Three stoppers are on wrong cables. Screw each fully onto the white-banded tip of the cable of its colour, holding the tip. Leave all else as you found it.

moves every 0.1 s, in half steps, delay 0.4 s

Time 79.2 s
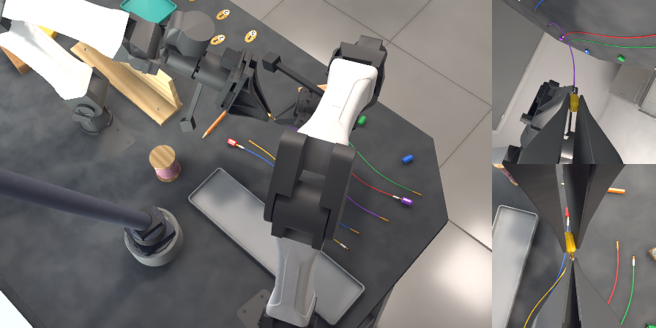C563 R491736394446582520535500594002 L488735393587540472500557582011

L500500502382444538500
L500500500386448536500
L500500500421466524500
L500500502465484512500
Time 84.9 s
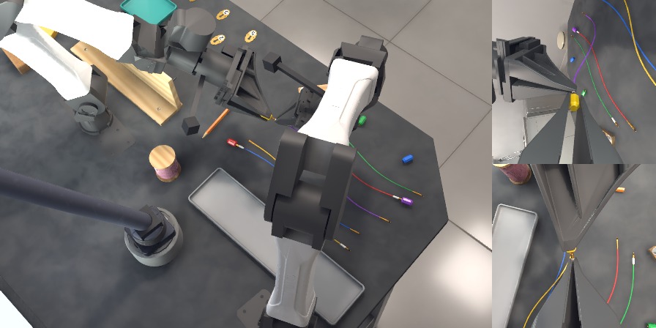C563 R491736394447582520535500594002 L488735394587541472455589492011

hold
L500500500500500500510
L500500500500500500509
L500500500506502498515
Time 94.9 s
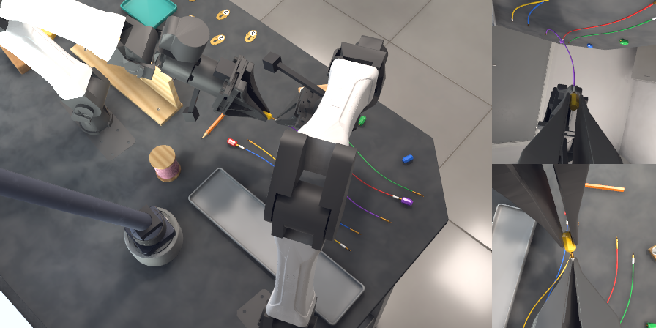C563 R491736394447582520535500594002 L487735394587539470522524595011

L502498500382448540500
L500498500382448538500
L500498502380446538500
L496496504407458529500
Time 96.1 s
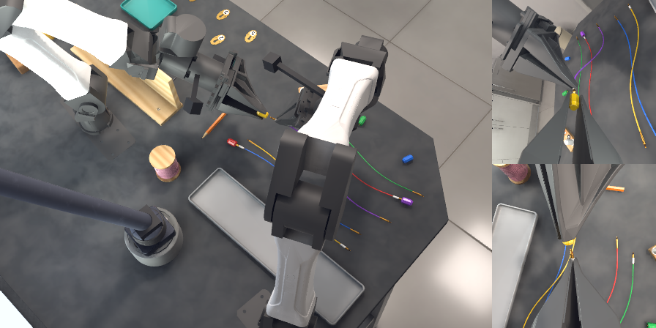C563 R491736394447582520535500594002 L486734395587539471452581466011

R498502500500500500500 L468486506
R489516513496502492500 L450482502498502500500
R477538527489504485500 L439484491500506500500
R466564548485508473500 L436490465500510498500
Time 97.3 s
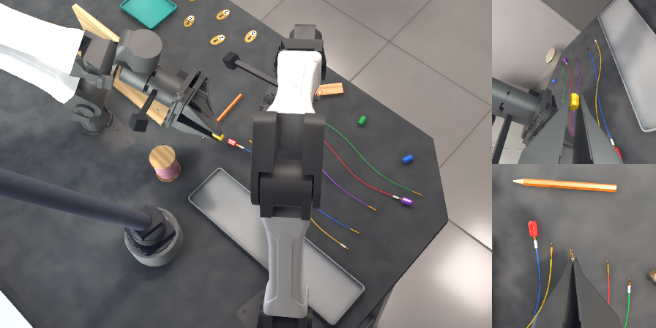C563 R480757409474596512544501590002 L465730379583534457452583473011

hold
hold
hold
hold
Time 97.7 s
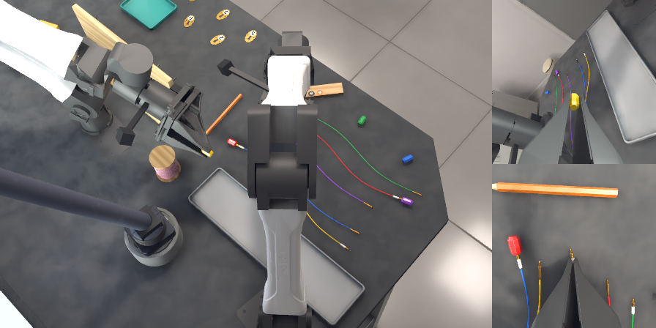C563 R479764410477597512545500589002 L462730374582533453452584474011

hold
R502504500
hold
hold
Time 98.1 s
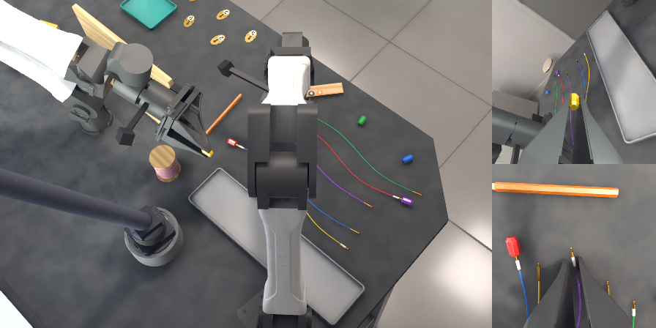C563 R479764410477597512545500589013 L462730374582533453452584474011

R502488500
R502470500500500498500
R504450496502496498500
R507440490504488496505
R517446473505468490500
R526458457507450486500
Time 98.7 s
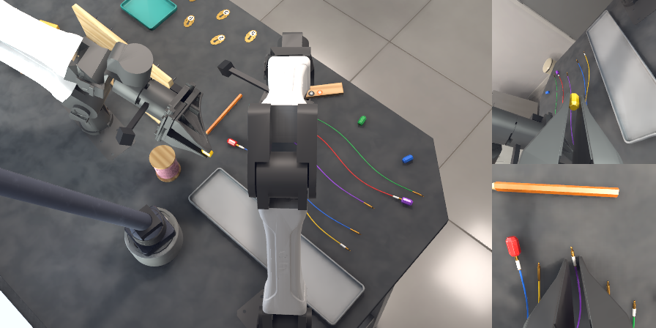C563 R479763410477597511545501589013 L462730374582533453452584474011

R531470442507436484500
R533476436507428482500
R537480436507424482500
R537484438505424482500
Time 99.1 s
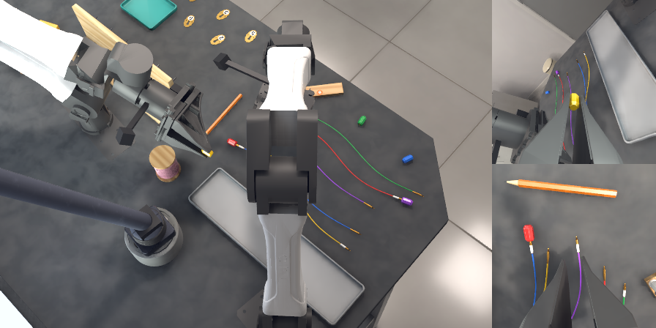C563 R481753407479597511533497594018 L462730374582533453452584474011

R535490438503424484500
R533494436501424486500
R535496436499424486500
R535498438497422486500
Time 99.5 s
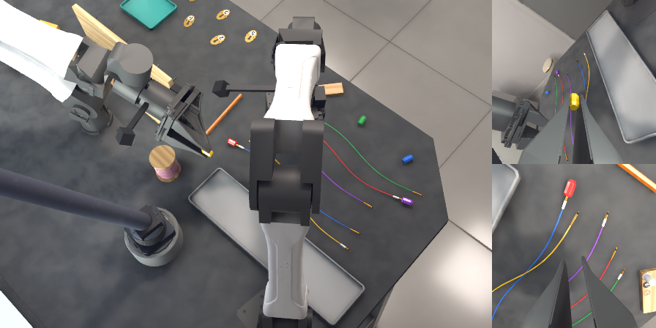C563 R487749395486599507487491599018 L462730374582533453452584474011

R535500440497422488500
R535500438496422490500
R533502438496422490500
R533506440494422492500
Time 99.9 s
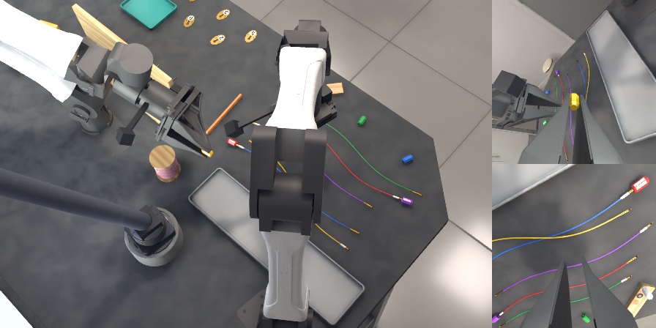C563 R493748384493600502441494580018 L462730374582533453452584474011

R535510442494422492500
R533512442492422492500
R531514444492422494500
R531518444490422495500
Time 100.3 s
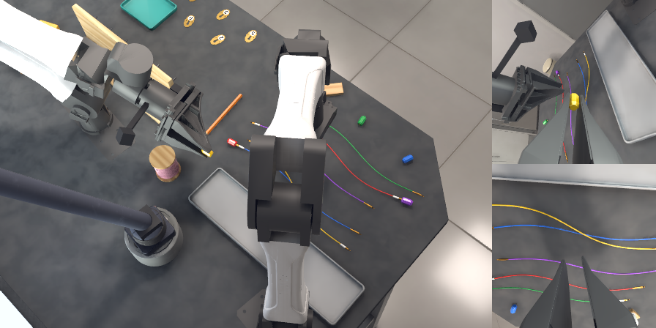C563 R499748373499600498409500541018 L462730374582533453452584474011

R531520444490422497500
R533520446488422497500
R535522446486424497500
R535522446486426497500
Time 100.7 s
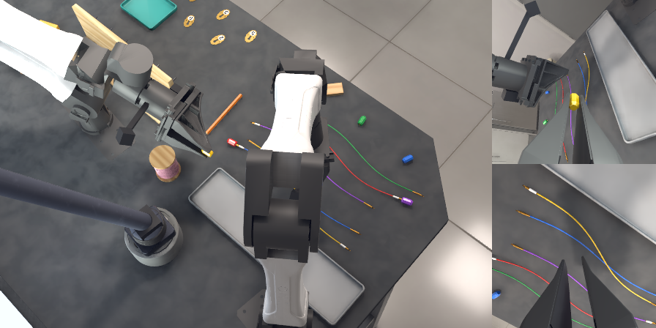C563 R505751360506600492401505486018 L462730374582533453452584474011

R528520455488436499500
R520516465490452499500
R513510479494472498500
hold
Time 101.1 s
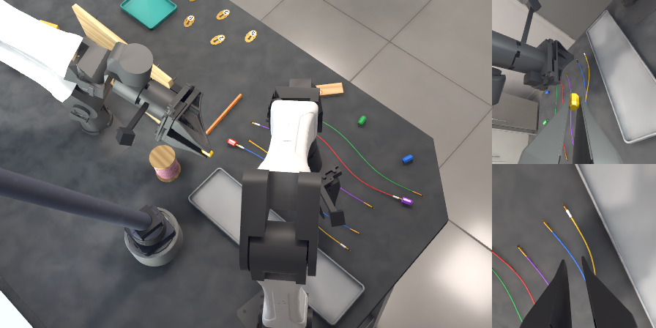C563 R511755351512599488416503445018 L462730374582533453452584474011

R504500498
hold
R502502500
R506510498502502500500
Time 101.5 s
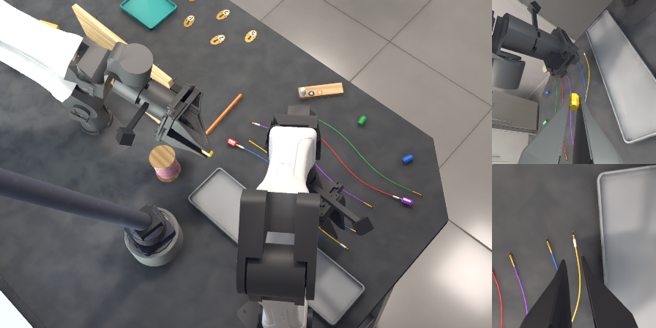C563 R514757345515598486435499424018 L462730374582533453452584474011

R508518494504504502497
R510528492504508504500
R508534492504508504500
R506532496
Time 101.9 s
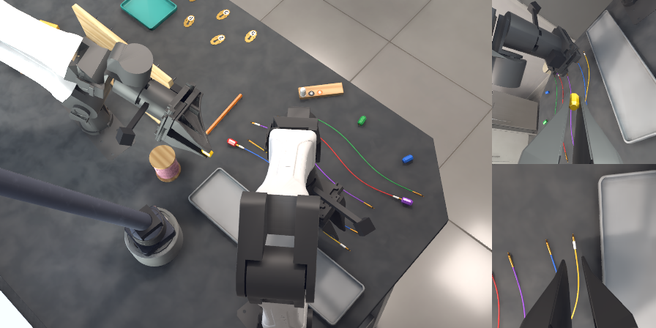C563 R514758345515598486435499424018 L462730374582533453452584474011

R504526498502502502500
hold
hold
hold
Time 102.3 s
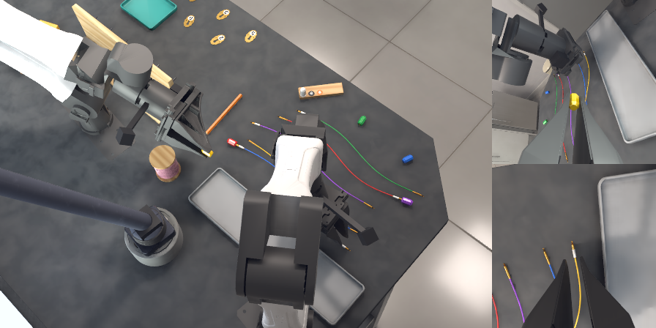C563 R516763343513598488431500428015 L462730374582533453452584474011

R498504500
R498506500
R500516500
R500524500
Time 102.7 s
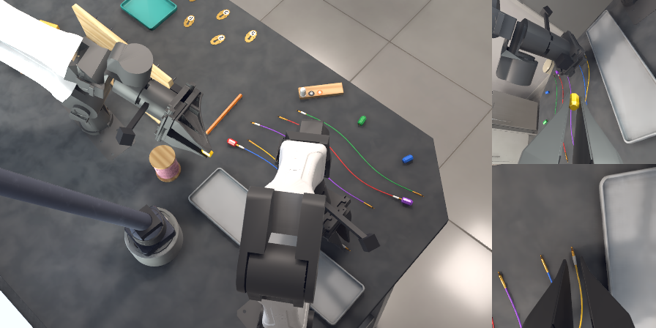C563 R516765343513598488431501428015 L462730374582533453452584474011

R500520500
hold
hold
R500506498500500502485
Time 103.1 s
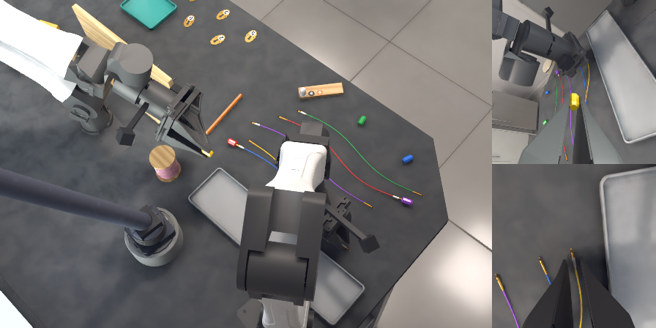C563 R516767343513598488431500428015 L462730374582533453452584474011

R500502500
hold
hold
hold
R498490502
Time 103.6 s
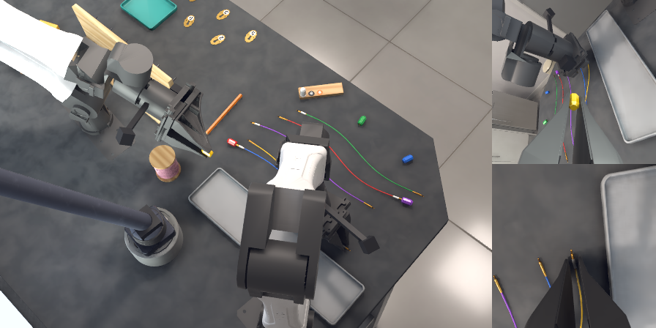C563 R516767343513598488431500428002 L462730374582533453452584474011

R498476502500502502500
R494460506502510502500
R490452508504522504500
R487448513506538506500
R481450517508554510500
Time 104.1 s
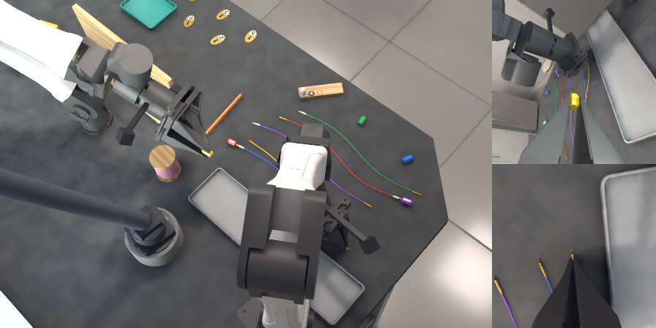C563 R516766343513598488430500428002 L462730374582533453452584474011

R477452521510564509500
R475454521509570512500
R475456523507572512500
R477458523505572512500
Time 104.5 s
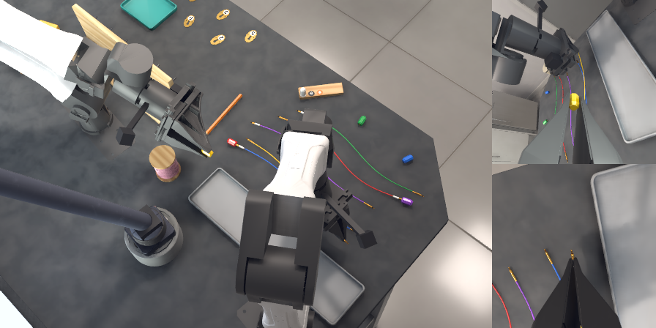C563 R515757345509599489419501441002 L462730374582533453452584474011

R477460525505570512500
R479462525505570514500
R479466525503570514500
R477468523501570516500
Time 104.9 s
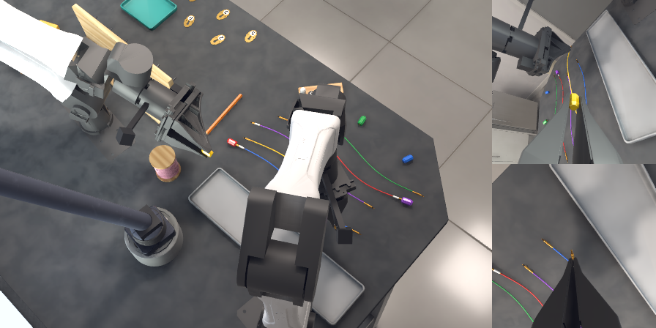C563 R510748350497600494401496487002 L462730374582533453452584474011

R477470523501572516500
R477474525499570518500
R477476525497570518500
R477478525497570520500
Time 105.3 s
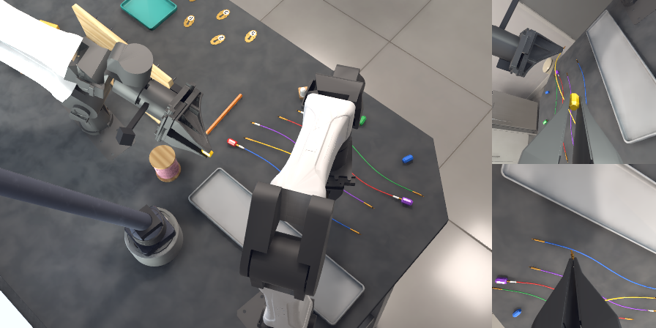C563 R507742354488599499404489526002 L462730374582533453452584474011

R475480525495570520500
R475482527495568522500
R475486527493568524500
R475490529493566524500
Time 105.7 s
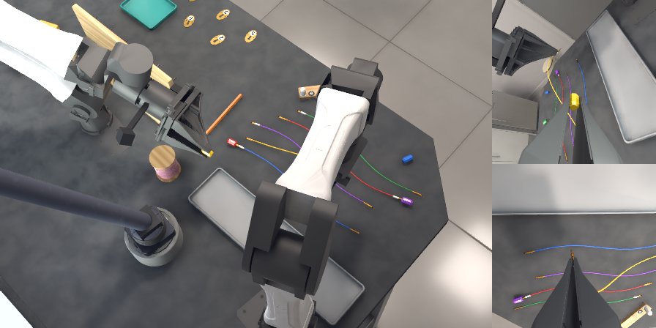C563 R502737359478597507431479570002 L462730374582533453452584474011

R475494529491566526500
R473496529489566529500
R474500531488564531500
R476502531486562531500 L504498502
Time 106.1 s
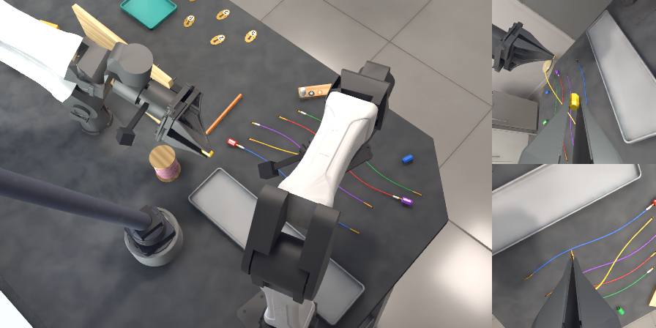C563 R499735363470594514465475591002 L462730374582533453452584474011

R476504531484560533500 L520500505
R475504529482556533500 L539502510
R477504525486548531500 L561502513
R483504521489536525500 L575502516
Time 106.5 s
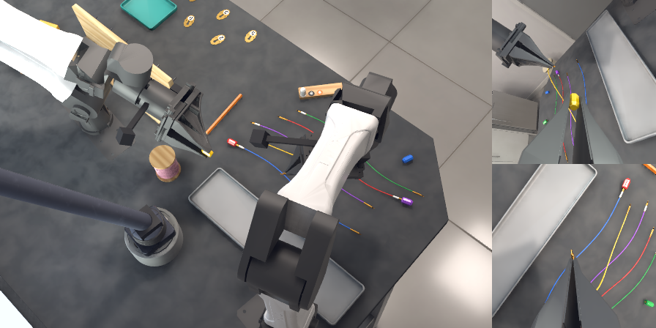C563 R494734369461589522510480598002 L462730374582533453452584474011

R489502513493522514500 L575504516
L561506513
L538504508
hold
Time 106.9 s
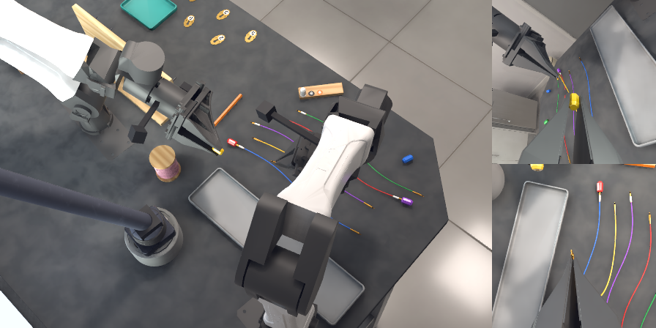C563 R490735374452583528545496589002 L470731376582533454452583473011

hold
hold
hold
hold
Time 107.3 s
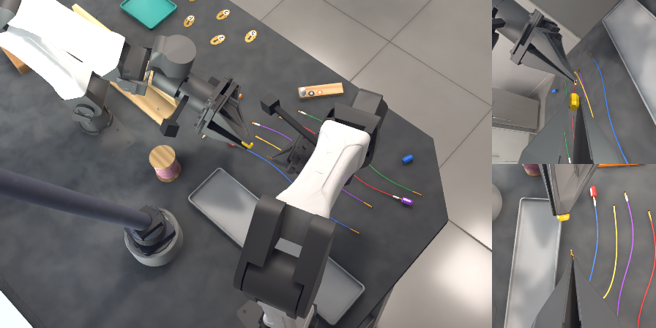C563 R489736375451582529550500586002 L480732379582533454452583473011

hold
hold
hold
hold
